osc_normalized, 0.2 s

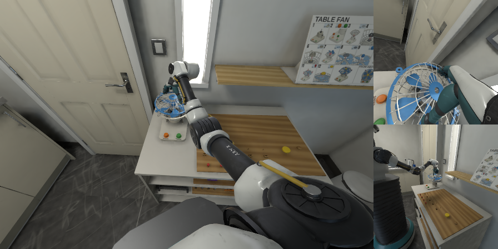R 685 -248 224, -2 6 -100, 93 37 1, 96, tips 15 -19 119, 22 114 120, 4 114 122, -12 115 117, -28 104 103. Base. Head -26 47. Camera 73 -39 705, 60 -30 -74, -44 -90 1

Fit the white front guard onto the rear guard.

[0.004, -0.001, -0.009, 0.000, 0.000, 0.000, -1.00, 0.000, 0.000, 0.000, 0.000, 0.000, 0.000, 0.000, 0.000, 0.000, 0.000, 0.000, 0.000, 0.000, 0.000, 0.000, 0.000, 0.000, 0.000, 0.000, 0.000]
